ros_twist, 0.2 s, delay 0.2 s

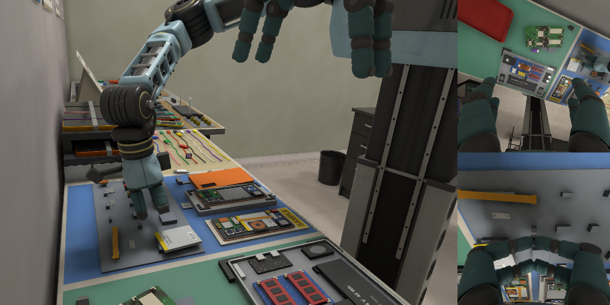R 430 -281 27, -17 6 -98, -35 -94 0, 0, tips 19 -8 109, 19 8 109, -19 6 108, -19 -6 108. L 449 22 350, 0 0 -100, 0 -100 0, 112, tips 19 66 131, 19 -66 131, -19 -66 131, -19 66 131. Base. Camera 726 201 356, -68 -66 -32, -71 70 7

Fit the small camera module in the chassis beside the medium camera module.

right_twist: {linear: {x: -0.199, y: 0.029, z: 0.009}, angular: {x: 0.00, y: -0.01, z: 0.04}}
right_gripper: {position: 0.000}
right_thumb: {thumb_x: 0.000, thumb_y: 0.000, thumb_z: 0.000}
right_index: {index_x: 0.000, index_y: 0.000, index_z: 0.000}
right_middle: {middle_x: 0.000, middle_y: 0.000, middle_z: 0.000}
right_ring: {ring_x: 0.000, ring_y: 0.000, ring_z: 0.000}
left_twist: {linear: {x: 0.000, y: 0.000, z: 0.000}, angular: {x: 0.00, y: 0.00, z: 0.00}}
left_gripper: {position: 0.112}
left_thumb: {thumb_x: 0.000, thumb_y: 0.000, thumb_z: 0.000}
left_index: {index_x: 0.000, index_y: 0.000, index_z: 0.000}
left_middle: {middle_x: 0.000, middle_y: 0.000, middle_z: 0.000}
left_ring: {ring_x: 0.000, ring_y: 0.000, ring_z: 0.000}
cmd_vel: {linear: {x: 0.000, y: 0.000}, angular: {z: 0.00}}
